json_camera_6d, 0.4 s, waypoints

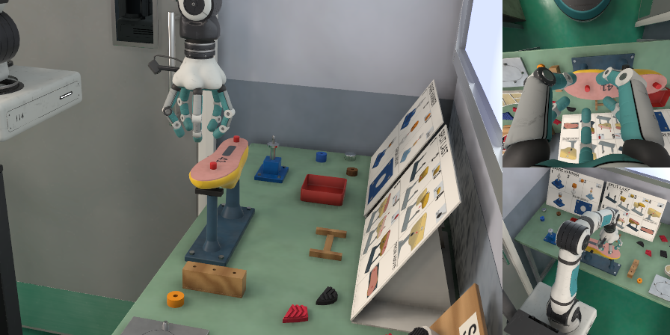R -106 -78 1241, -4 93 37, 95 -8 31, 60, tips 0 -38 147, 36 -11 146, 22 31 147, -22 31 146, -36 -12 146. Base. Camera 1521, 3 -93 -37
{"arm": {"position": [-0.106, -0.078, 1.241], "rotation": [-0.315, -0.365, 0.876, 0.948, -0.083, 0.306], "gripper": 0.060, "thumb": [0.000, -0.038, 0.147], "index": [0.036, -0.011, 0.146], "middle": [0.022, 0.031, 0.147], "ring": [-0.022, 0.031, 0.146], "little": [-0.036, -0.012, 0.146]}, "base": [0.000, 0.000, 0.000]}

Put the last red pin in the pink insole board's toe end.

{"arm": {"position": [-0.179, -0.137, 1.237], "rotation": [-0.315, -0.367, 0.875, 0.948, -0.079, 0.308], "gripper": 0.060, "thumb": [0.000, -0.038, 0.147], "index": [0.037, -0.011, 0.146], "middle": [0.023, 0.031, 0.147], "ring": [-0.023, 0.031, 0.146], "little": [-0.036, -0.011, 0.146]}, "base": [0.000, 0.000, 0.000]}
